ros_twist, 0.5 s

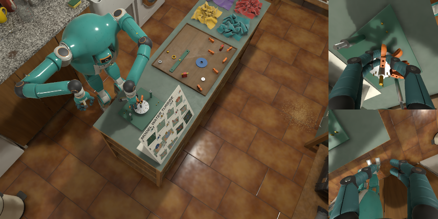R 387 -312 175, 1 0 -100, -18 -98 0, 30, tips 0 -24 146, 12 23 147, -12 23 147. L 537 -76 84, 3 -2 -100, -90 44 -3, 7, tips 0 13 145, 12 -11 147, -12 -12 146. Base. Camera 1165 -419 1520, -29 30 -91, 68 74 2

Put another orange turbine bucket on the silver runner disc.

right_twist: {linear: {x: 0.000, y: 0.000, z: 0.000}, angular: {x: 0.00, y: 0.00, z: 0.00}}
right_gripper: {position: 0.030}
right_thumb: {thumb_x: 0.000, thumb_y: 0.000, thumb_z: 0.000}
right_index: {index_x: 0.000, index_y: 0.000, index_z: 0.000}
right_middle: {middle_x: 0.000, middle_y: 0.000, middle_z: 0.000}
left_twist: {linear: {x: 0.001, y: 0.002, z: -0.013}, angular: {x: 0.00, y: 0.00, z: -0.04}}
left_gripper: {position: 0.000}
left_thumb: {thumb_x: 0.000, thumb_y: 0.000, thumb_z: 0.000}
left_index: {index_x: 0.000, index_y: 0.000, index_z: 0.000}
left_middle: {middle_x: 0.000, middle_y: 0.000, middle_z: 0.000}
cmd_vel: {linear: {x: 0.000, y: 0.000}, angular: {z: 0.000}}
